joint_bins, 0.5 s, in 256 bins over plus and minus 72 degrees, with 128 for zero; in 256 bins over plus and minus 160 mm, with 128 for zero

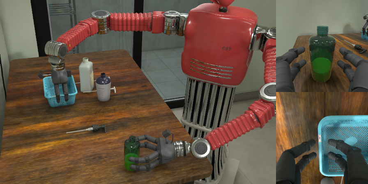R joints 96 69 -96 71 -88 83 -43, 540 -578 54, 1 0 -100, -70 -71 0, 29, tips 18 -23 146, 18 22 146, -18 22 146, -18 -22 146. L joints 82 14 -106 58 -134 -23 -53, 725 -104 62, 47 -88 -12, -88 -47 0, 82, tips 18 49 147, 18 -49 147, -18 -49 147, -18 49 147. Torso joints 320. Camera 1435 248 784, -78 -37 -51, -45 89 3

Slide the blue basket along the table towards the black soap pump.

128 128 128 128 128 128 128 39 128 132 128 128 124 128 128 124 128 128 132 128 128 128 128 128 128 128 128 141 128 123 128 128 133 128 128 133 128 128 123 128 128
